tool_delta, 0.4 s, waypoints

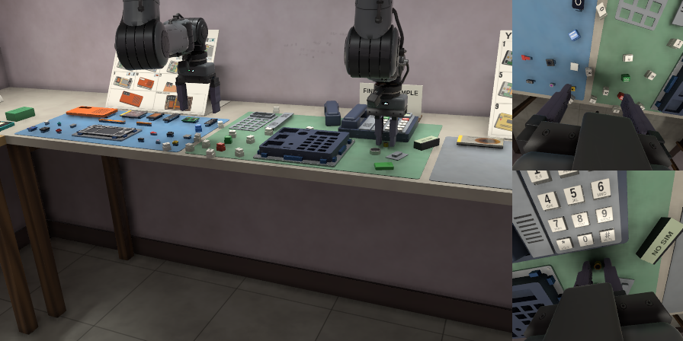R 317 481 1352, 0 100 0, 91 0 -42, 25. L -181 392 1469, 0 100 0, 91 0 -42, 94. Base. Camera 494, -2 38 93, 100 6 0

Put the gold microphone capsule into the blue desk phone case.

R501500500500500500484 L500500500
